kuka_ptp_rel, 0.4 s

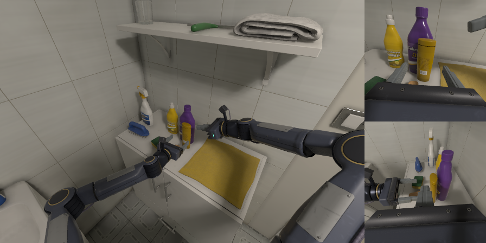R joints 39 30 38 98 44 25 -100, 605 -181 222, 65 64 -42, 70 -71 0, 0. L joints 28 93 74 98 10 -37 70, 632 -83 124, 78 -60 -17, -61 -80 0, 86. Torso joints 516. Camera 59 -14 694, 78 -12 -61, -15 -99 0

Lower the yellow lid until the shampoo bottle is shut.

R: PTP_REL {A1 4.33, A2 -2.38, A3 2.22, A4 3.23, A5 1.97, A6 1.07, A7 -2.57}
R: GRIP(0.2)
L: PTP_REL {A1 3.45, A2 -3.11, A3 0.77, A4 7.03, A5 1.95, A6 -2.90, A7 0.37}
